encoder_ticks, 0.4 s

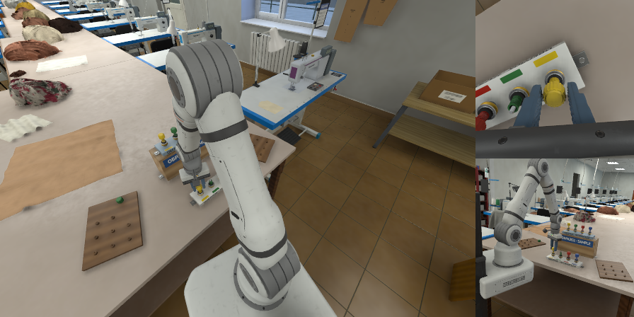R joints -9 25 127 0 28 -167, 465 61 80, 0 0 -100, 8 100 0, 31. Torso joints 488. Base. Camera -5 113 730, 61 -32 -73, -46 -89 0
1950,2337,3493,2043,2365,152,31,488,0,0,2048

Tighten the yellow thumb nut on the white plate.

1950,2336,3493,2042,2366,153,16,488,0,0,2048
